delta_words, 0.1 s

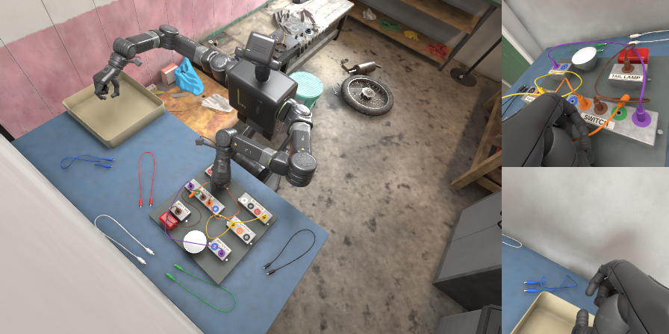R -483 915 846, -7 90 -42, -58 -38 -72, 11, tips 18 29 106, 17 65 108, 6 43 74, -10 40 66, -22 39 60. L -24 1029 533, -21 98 -2, -9 0 100, 0, tips 17 -40 106, 20 -48 107, 7 -45 63, -10 -42 56, -22 -42 51. Base. Camera 1103, 11 85 52, 99 -13 0

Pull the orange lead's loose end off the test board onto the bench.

R tipaway 0 open 1t500500500i500500500m500501499r500500500l500500500 L right 22 up 22 away 9 cw 2 open 1t503489494i502510493m500500500r499499499l500500500 B500500500
